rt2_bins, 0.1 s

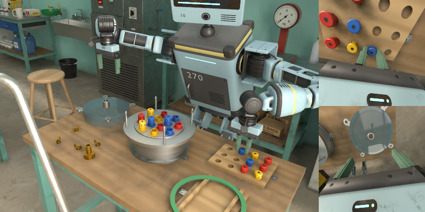R 444 -338 1096, 0 0 -100, 0 -100 0, 110. L 372 343 886, 0 0 -100, 2 -100 0, 26. Base. Camera 1315 649 1522, -71 -55 -43, -62 79 1

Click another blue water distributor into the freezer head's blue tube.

0 128 128 128 128 128 128 0 128 128 128 128 128 127 219 128 128 128
